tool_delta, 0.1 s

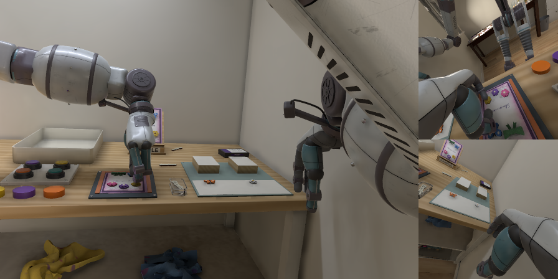R 224 228 634, 0 100 1, 9 -1 100, 79, tips 22 8 153, 30 108 154, 6 108 154. L -163 266 753, 1 100 -2, -37 3 93, 15, tips 24 -34 133, 25 -83 136, 9 -54 93. Base. Camera 279, 1 20 98, 100 -7 0

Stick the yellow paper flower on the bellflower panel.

R500501500500500500501t500499500i500501500m500500500 L510506467499499488507t500505500i499494500m500500499 B500500500
